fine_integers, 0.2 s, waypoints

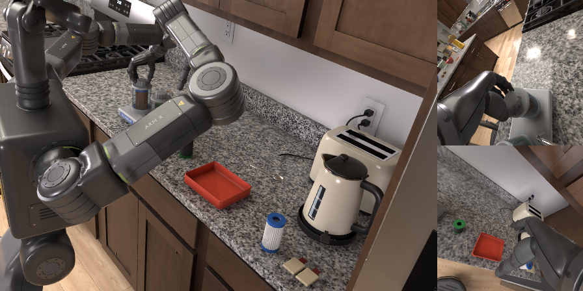R 434 54 1270, 0 0 -100, 100 0 0, 96, tips 15 -12 123, 21 106 124, 4 106 125, -13 107 122, -28 104 102. L 467 539 1088, 0 0 -100, 73 -69 0, 33, tips 15 -23 124, 22 -70 126, 4 -71 125, -12 -65 122, -28 -67 109. Base. Camera -110 -849 1702, 50 70 -51, 85 -52 11
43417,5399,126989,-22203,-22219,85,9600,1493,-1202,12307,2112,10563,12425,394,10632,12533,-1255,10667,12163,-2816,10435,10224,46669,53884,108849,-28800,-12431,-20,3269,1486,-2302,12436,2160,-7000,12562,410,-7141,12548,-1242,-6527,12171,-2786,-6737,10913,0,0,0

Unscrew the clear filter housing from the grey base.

43358,5438,126996,-22203,-22218,87,9600,1492,-1200,12307,2112,10562,12425,393,10631,12533,-1256,10666,12164,-2816,10434,10224,46557,53947,108789,-28853,-12401,82,3412,1484,-2191,12437,2157,-7150,12561,356,-7291,12548,-1242,-6677,12172,-2786,-6887,10913,0,2,0
